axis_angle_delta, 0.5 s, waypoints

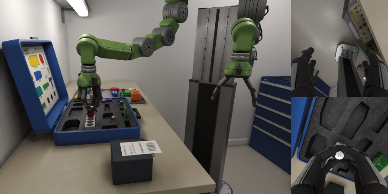R 647 -280 957, 0 0 -100, -98 20 0, 0, tips 19 -5 147, 18 7 147, -18 5 146, -18 -6 146. L 370 230 1026, 0 0 -100, 19 -98 0, 126, tips 18 74 147, 18 -74 147, -18 -74 147, -18 74 147. Base. Camera 1179 376 1225, -79 -55 -26, -58 82 3

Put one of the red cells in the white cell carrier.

right position: 0.0 0.0 -1.3; thumb: 0.0 1.0 -0.5; index: 0.0 -1.6 -0.8; middle: 0.0 -1.4 -0.7; ring: 0.0 1.3 -0.6
left position: 0.0 0.0 0.0; rotation: 0.49 0.29 -0.82 0.1
base: 0.0 0.0 0.0
